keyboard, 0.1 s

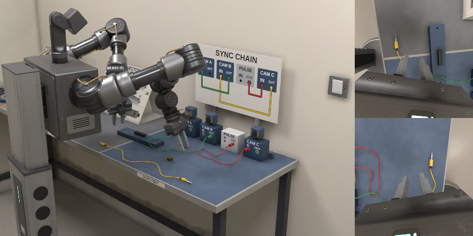R 28 799 1879, 35 93 -14, -49 5 -87, 29. L -282 798 2178, -14 93 35, 88 -5 48, 29. Base. Camera 1745, 0 34 94, 100 0 0

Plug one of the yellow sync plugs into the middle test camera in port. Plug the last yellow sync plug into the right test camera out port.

R> a5 f9 s11 k1 e4 L> a11 f8 s5 q4 j1
